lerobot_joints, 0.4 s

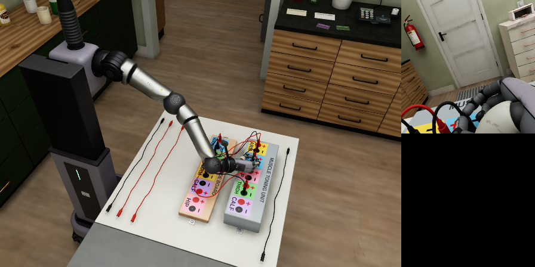R joints 6 69 14 39 -9 71 142, 50 -771 106, 91 -25 -33, -26 -97 1, 0, tips 16 29 91, 16 45 91, 6 36 59, -8 34 52. Torso joints 825. Base. Camera -942 -894 1185, 68 25 -69, 35 -94 1
{"j1.pos": 6.0, "j2.pos": 69.4, "j3.pos": 14.2, "j4.pos": 38.8, "j5.pos": -9.4, "j6.pos": 70.7, "j7.pos": 142.4, "grip.pos": 0, "thumb_x.pos": 15.6, "thumb_y.pos": 29.5, "thumb_z.pos": 90.5, "index_x.pos": 15.8, "index_y.pos": 44.7, "index_z.pos": 91.4, "middle_x.pos": 5.5, "middle_y.pos": 36.3, "middle_z.pos": 58.5, "ring_x.pos": -8.3, "ring_y.pos": 34.2, "ring_z.pos": 52.0, "t1.pos": 824.5, "forward.pos": 0.0, "left.pos": 0.0, "turn_left.pos": 0.0}

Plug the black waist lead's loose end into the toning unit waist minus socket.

{"j1.pos": 0.9, "j2.pos": 66.8, "j3.pos": 16.2, "j4.pos": 34.3, "j5.pos": -6.8, "j6.pos": 68.4, "j7.pos": 143.1, "grip.pos": 0, "thumb_x.pos": 14.6, "thumb_y.pos": 31.6, "thumb_z.pos": 90.4, "index_x.pos": 15.8, "index_y.pos": 43.8, "index_z.pos": 91.0, "middle_x.pos": 5.5, "middle_y.pos": 36.5, "middle_z.pos": 59.6, "ring_x.pos": -8.3, "ring_y.pos": 34.2, "ring_z.pos": 53.0, "t1.pos": 823.5, "forward.pos": -0.1, "left.pos": 0.1, "turn_left.pos": 0.0}
